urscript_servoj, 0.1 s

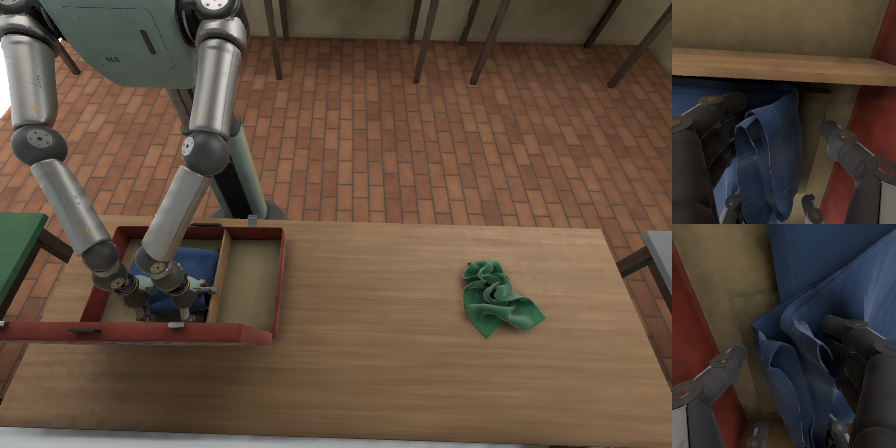R joints 70 -8 -129 32 -51 19 -37, 605 -34 56, -1 4 -100, -100 0 1, 66, tips 0 -43 145, 23 41 147, 0 41 147, -23 41 147. L joints 72 4 -123 46 -51 10 -39, 603 93 57, 0 -5 -100, 100 1 0, 66, tips 0 43 145, 23 -41 146, 0 -41 147, -23 -41 146. Torso joints 938. Base. Camera 916 541 1100, -51 -1 -86, -4 100 1
servoj([1.2245, -0.1474, -2.2589, 0.5501, -0.8872, 0.3349, -0.6372]) # right
rq_move(121) # right
set_thumb([0.000, -0.043, 0.145]) # right
set_index([0.023, 0.041, 0.147]) # right
set_middle([0.000, 0.041, 0.147]) # right
set_ring([-0.023, 0.041, 0.147]) # right
servoj([1.2640, 0.0679, -2.1456, 0.7966, -0.8832, 0.1823, -0.6801]) # left
rq_move(122) # left
set_thumb([0.000, 0.043, 0.145]) # left
set_index([0.023, -0.041, 0.146]) # left
set_middle([0.000, -0.041, 0.147]) # left
set_ring([-0.023, -0.041, 0.146]) # left
set_torso([0.938])
set_base([0.000, 0.000, 0.0000])

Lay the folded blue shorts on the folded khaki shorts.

servoj([1.2289, -0.1425, -2.2541, 0.5607, -0.8892, 0.3299, -0.6355]) # right
set_ring([-0.023, 0.041, 0.146]) # right
servoj([1.2651, 0.0676, -2.1459, 0.7951, -0.8847, 0.1843, -0.6811]) # left
set_thumb([0.000, 0.042, 0.145]) # left
set_index([0.023, -0.042, 0.147]) # left
set_middle([0.000, -0.042, 0.146]) # left
set_ring([-0.023, -0.042, 0.147]) # left
set_base([0.000, 0.000, -0.0001])
